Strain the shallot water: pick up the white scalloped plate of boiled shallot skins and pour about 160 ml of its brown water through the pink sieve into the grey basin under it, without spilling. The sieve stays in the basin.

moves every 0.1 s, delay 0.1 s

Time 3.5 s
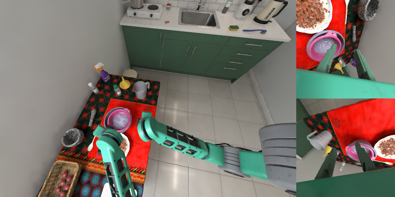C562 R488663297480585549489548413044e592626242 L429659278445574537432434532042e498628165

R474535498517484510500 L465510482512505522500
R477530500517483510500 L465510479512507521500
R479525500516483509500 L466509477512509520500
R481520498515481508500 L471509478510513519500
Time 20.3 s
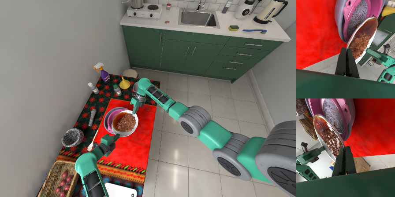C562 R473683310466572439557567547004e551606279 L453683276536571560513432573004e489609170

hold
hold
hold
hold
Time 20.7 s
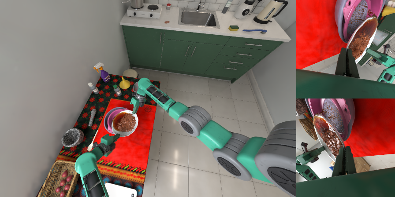C562 R473683310466572439557567547004e551606279 L452683276536571560513432573004e489609170

hold
hold
hold
hold
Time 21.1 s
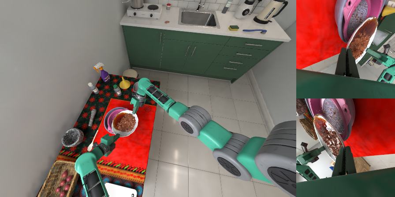C562 R473683310466572439557567547004e551606279 L452683276536571560513432573004e489609170

hold
hold
hold
hold
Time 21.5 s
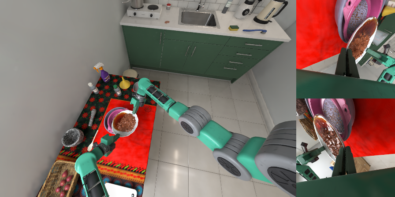C562 R473683310466572439557567547004e551606279 L452683276536571560513432573004e489609170

hold
hold
hold
R499501499501499501500 L500500500500501501500
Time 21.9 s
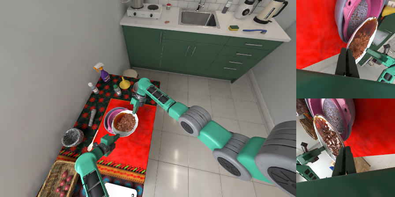C562 R473683310466572439557567547004e551606279 L452683276536571560513432573004e489609170

R499501499502499502500e504506495 L500500500501501502500
R500502499503499504500e507511491 L501501500502501504500e501501499
R500502499504499506500 L501502500503501506500
R500503499505499507500 L501502500503501507500
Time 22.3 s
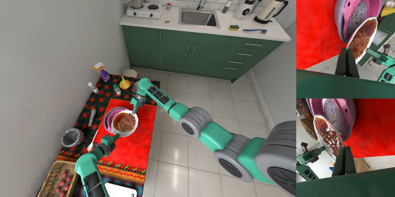C562 R473683310463571441554568548004e553609277 L452683276533571562515431571004e491609168

R499503499505499507500 L500502500503501508500
R499503499505499507500 L500502500503501507500
R499502500504499505500 L499502501503501505500
R499501500503499503500 L499502501501501503500
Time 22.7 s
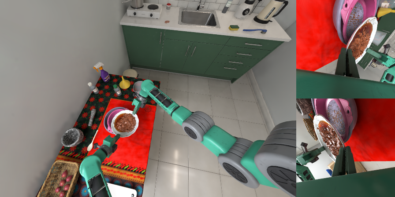C562 R473684310456571445548571552004e556611274 L452684276526571566522429567004e494609165

R499500500502499502500 L499501501500501502500
R499500498 L499500499500501502500
R499501496501500501500 L499501497
R497500491501501500500 L496500493499502501500
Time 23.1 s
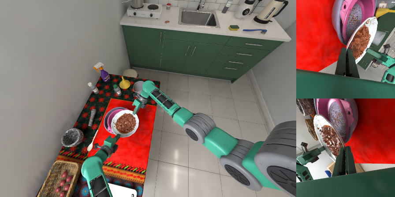C562 R472684310454570446546571553004e557612273 L452684276525570567524429566004e494610165

R496500485501502500500 L493500488499504500500
R494500476501503500500 L489500481499505500500
R492500468501505500500 L486501474499506500500
R490500460501506500500 L483500467499508501500
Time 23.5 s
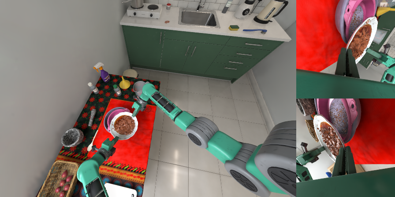C562 R471684303451571449549571551004e562614264 L449684270528570565527429565004e493610164

R488500455500507500500 L480500463500509501500
R487500450500508500500 L478500460500509501500
R487500449500508500500 L477501459499509501500
R487499449500508500500 L478501460499509501500
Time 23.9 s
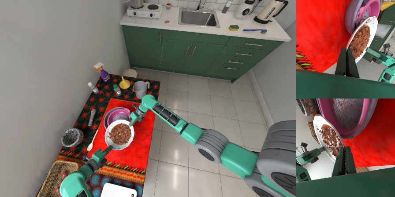C562 R466684284445571456555571545004e571615251 L440684254536570561535429561004e490609163

R487500452500507500500 L478502462500509501500
R489502457500506500500 L481504467500508501500
R491507463500505499500 L484508472499506501500
R493513472500504499500 L488515478499504501500
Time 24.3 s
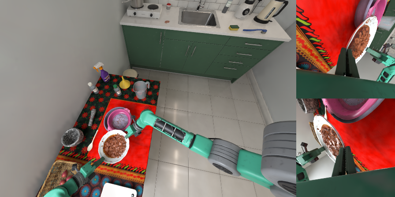C562 R462685267440570462559571538004e578615246 L433684240543570557542429556004e485609164

R495520480500502500500 L492521485500503501500
R497525488 L495526491500502501500
R498527494501500499500 L498528496
R499528497 L499529498
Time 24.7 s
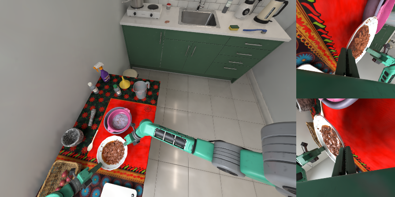C562 R460693258438570465561571535004e580616245 L429692233546570554545429554004e480611165

R500528499 L500529499
R500526499 L500527500
R499522500 L500523500
R499516500 L500517500
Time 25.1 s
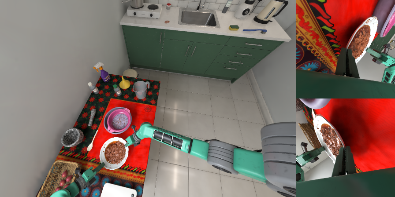C562 R460705258438571465561571535004e577620246 L429705232547570554545429553004e476615167

R500511499501499500512 L500512500499500501512
R500506499
hold
hold
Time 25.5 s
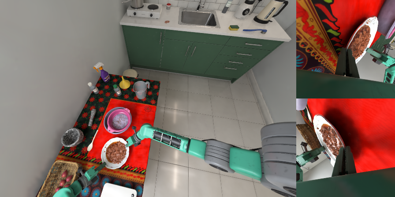C562 R459709257438570465561571535005e576621247 L429709232546570554546429553006e475616167

R500500500500499499500
R500500500
hold
hold
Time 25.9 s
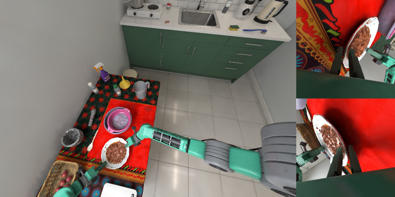C562 R459709257439571465561571535018e576621247 L429709232546571554546429554018e475616167

hold
hold
hold
hold
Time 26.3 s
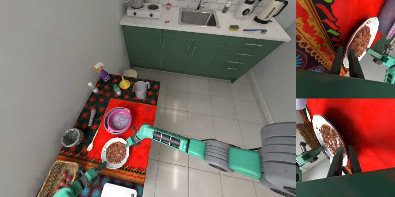C562 R459709257439571465561571536018e576621247 L429709232546571553546430554018e475616167

R504496503500502500500e503493499 L497496497500498500500e499494499
R508490505500503500500 L494491494500497500500
R511484507500505500500 L493484491500495500500
R515480508500506500540 L493479489500494500540
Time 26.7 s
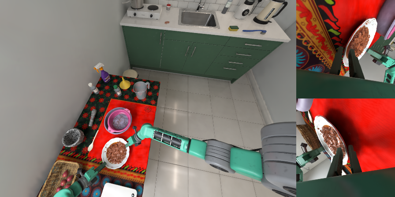C562 R460706261437571468563571533018e577618246 L425706233545571554545430555018e474613168

R518471508500508500540 L494470488500492500540
R519466507500510500540 L496464489500491500540
R519462506500510500540e534490484 L500460490500490500540
R518461505500510500540e533495483 L504460492500490499540e517493493
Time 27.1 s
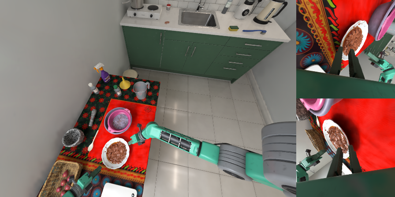C562 R467695264434571475566571526020e586613241 L423695229539571559539430559019e480611164

R516459503500510500540e532495485 L507460495500490499540e532493489
R514461501500510500540e530496487 L509461497501490500540e536495489
R513466500500509500540e526500490 L511466498501491500540e532498490
R510473499500507500540e520503493 L509474500500494500540e524501493
